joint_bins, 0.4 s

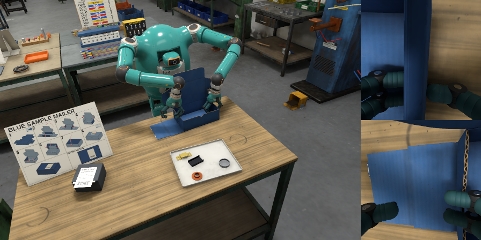R joints 84 42 -77 86 86 -97 -27, 464 -161 891, -12 -24 -96, 1 97 -24, 48, tips 0 -33 130, 12 32 131, -12 32 131. L joints 84 46 -89 88 94 -67 -34, 469 118 832, -6 -10 -99, 1 99 -10, 16, tips 0 14 125, 12 -20 129, -12 -20 129. Torso joints 486. Base. Camera 1585 -542 1739, -75 29 -59, 41 91 -7

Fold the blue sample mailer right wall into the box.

128 128 128 128 128 128 128 104 128 128 128 128 128 128 128 128 128 128 128 128 128 128 128 128 0 128 118 124 128 136 125 128 136 124 128 128 128 128
